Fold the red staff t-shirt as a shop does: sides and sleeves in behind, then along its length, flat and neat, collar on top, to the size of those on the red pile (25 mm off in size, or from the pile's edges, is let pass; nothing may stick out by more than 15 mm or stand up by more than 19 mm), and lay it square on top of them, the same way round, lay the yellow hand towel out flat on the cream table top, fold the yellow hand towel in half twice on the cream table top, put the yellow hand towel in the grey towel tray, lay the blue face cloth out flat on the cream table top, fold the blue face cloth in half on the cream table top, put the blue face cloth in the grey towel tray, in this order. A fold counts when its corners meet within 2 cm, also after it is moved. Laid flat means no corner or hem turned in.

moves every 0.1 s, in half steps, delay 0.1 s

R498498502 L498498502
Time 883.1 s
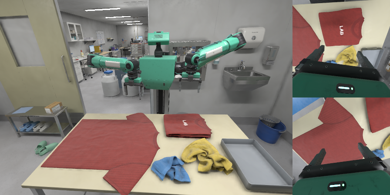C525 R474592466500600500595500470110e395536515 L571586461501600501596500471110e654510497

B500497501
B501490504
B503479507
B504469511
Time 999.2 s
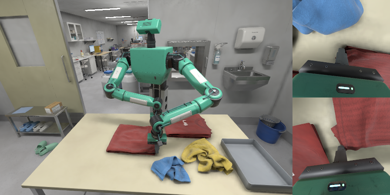C525 R515660458499600500400499507000e429588485 L511661401500600500400500508000e596581430

R486470498501500502500 L488470508500500504500
R476480496500500504500 L478480511501500506500
R471490496500500504500 L472490512501500506500
R472496498500500504500 L472496512
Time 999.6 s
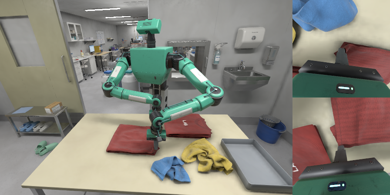C525 R512654458498600500400498508000e426584484 L509655402497600500400497508000e597580429

R482498500 L484498508
hold
L499496503
hold
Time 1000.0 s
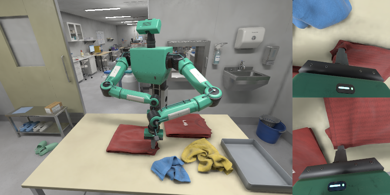C525 R508654457496600500400496508000e424583485 L505655403496600500400496508000e595580429

hold
R501498502 L503496501
R504494503 L512492501
R508488503501498497500 L524486499499500498500
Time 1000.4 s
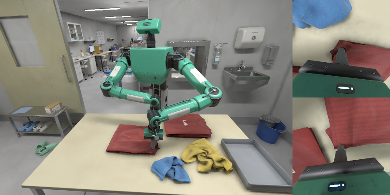C525 R509654457496600500400496508000e424583484 L506654403496600501400496508000e596580429

R513484505500498496510 L535480498499498494510
R511486504500490496506 L528482497499488494506
R506490504498478496500 L513488498501478497508
R504492503499470498500 L503494501500472500500
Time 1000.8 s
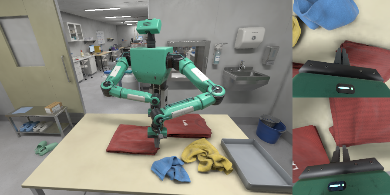C525 R511652457499600501400499504009e425583484 L512651402499600500400499504002e599578430

R502494504500466500508 L499496503499468498504e496498497
R502496504500466500500 L499496503499464498500
R502496504500466500510 L498494501500464500503
R503496505500466500500 L499496503500466500500
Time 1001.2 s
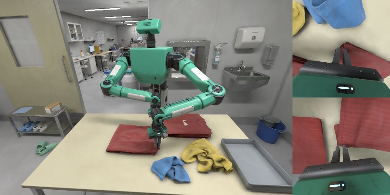C525 R512651457499600500402499480010e425580483 L512650402500600500402499480010e599578429

R503496505500466500503 L501496502500466500503
R502496504500464500500 L498496501500466500500
R502496504500464500503 L498496501500466500504
R502496504500466500500 L498496501500466500500
